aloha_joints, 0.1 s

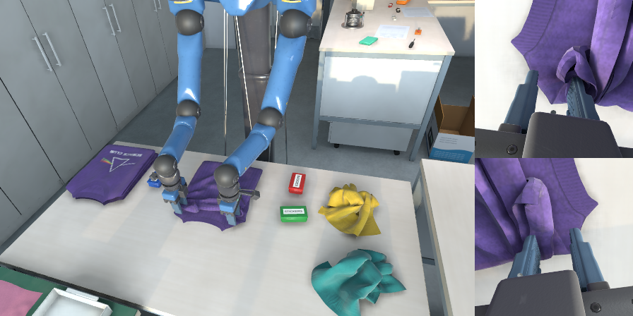R joints -11 33 61 1 -98 -79, 597 -112 835, -9 0 -100, 100 0 -9, 35. L joints -12 33 60 1 -98 -78, 596 105 835, -9 0 -100, -100 0 9, 35. Torso joints 697. Base. Camera 1275 421 1713, -72 -30 -63, -32 94 -8
[-0.202, 0.572, 1.055, 0.022, -1.714, -1.364, 0.37, -0.190, 0.568, 1.064, 0.019, -1.715, -1.382, 0.37, 0.697, 0.000, 0.000, 0.000]

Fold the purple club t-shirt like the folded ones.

[-0.201, 0.582, 1.040, 0.015, -1.674, -1.366, 0.37, -0.189, 0.582, 1.042, 0.013, -1.673, -1.384, 0.37, 0.697, 0.000, 0.000, 0.000]
